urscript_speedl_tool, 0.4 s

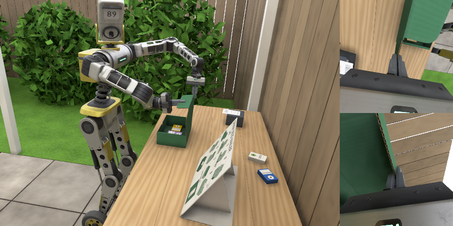R 100 519 1368, 97 -15 -20, -15 -99 3, 2. L 178 540 1539, -4 98 -20, -98 0 20, 2. Base. Camera 749, 2 39 92, 100 -5 0

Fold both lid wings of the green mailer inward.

speedl(in_tool([0.000, 0.056, 0.016, 1.49, 0.01, -0.01]), a=5) # right
rq_move(255) # right
speedl(in_tool([0.000, 0.000, 0.000, 0.00, 0.00, 0.00]), a=5) # left
rq_move(254) # left
set_base([0.000, 0.000, 0.000])
